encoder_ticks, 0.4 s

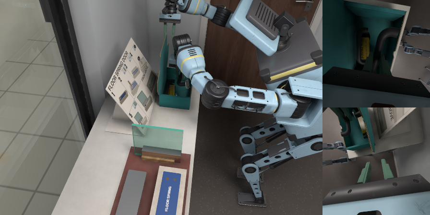R joints 133 21 -67 43 -82 107 -61, 661 -200 217, 0 38 -93, 100 -1 -1, 30. L joints 127 11 -77 73 -86 101 -33, 568 21 117, -2 -9 -100, -99 11 1, 18. Torso joints 330. Base. Camera 492 1152 972, 11 -72 -69, -99 -16 0
3560,2292,1290,2537,1113,3261,1353,30,3492,2176,1172,2878,1067,3195,1670,18,330,0,0,2048

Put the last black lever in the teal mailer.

3560,2293,1291,2538,1113,3261,1353,30,3490,2129,1161,2829,1052,3184,1653,10,330,0,0,2048
